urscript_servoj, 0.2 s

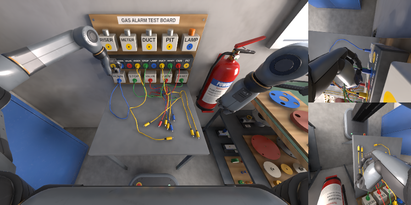R joints 80 120 -76 130 -69 69 69, 406 -307 955, 63 -29 -72, -44 63 -64, 6, tips 17 30 108, 25 63 109, 6 44 75, -13 40 67. L joints 77 68 -69 73 -73 75 -24, 671 198 940, 56 -62 -55, 44 -34 83, 0, tips 15 -38 108, 24 -51 109, 6 -44 67, -13 -42 60. Torso joints 529. Base. Head 0 50. Camera 126 0 1280, 65 0 -76, 0 -100 0
servoj([1.4040, 2.0987, -1.3188, 2.2738, -1.1966, 1.1960, 1.2093]) # right
rq_move(238) # right
set_thumb([0.017, 0.030, 0.108]) # right
set_index([0.025, 0.063, 0.109]) # right
set_middle([0.006, 0.044, 0.075]) # right
set_ring([-0.013, 0.040, 0.067]) # right
servoj([1.3380, 1.1788, -1.2111, 1.2766, -1.2699, 1.3079, -0.4157]) # left
rq_move(255) # left
set_thumb([0.015, -0.038, 0.108]) # left
set_index([0.024, -0.051, 0.109]) # left
set_middle([0.006, -0.044, 0.067]) # left
set_ring([-0.013, -0.042, 0.060]) # left
set_torso([0.529])
set_base([0.000, 0.000, 0.0000])
set_head([-0.0013, 0.8685])

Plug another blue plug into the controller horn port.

servoj([1.4022, 2.0886, -1.3192, 2.2666, -1.1996, 1.1969, 1.2119]) # right
set_middle([0.006, 0.044, 0.074]) # right
servoj([1.3472, 1.1577, -1.2128, 1.2392, -1.2746, 1.3067, -0.4221]) # left
set_thumb([0.019, -0.050, 0.102]) # left
set_index([0.023, -0.040, 0.102]) # left
set_base([0.000, 0.000, -0.0004])
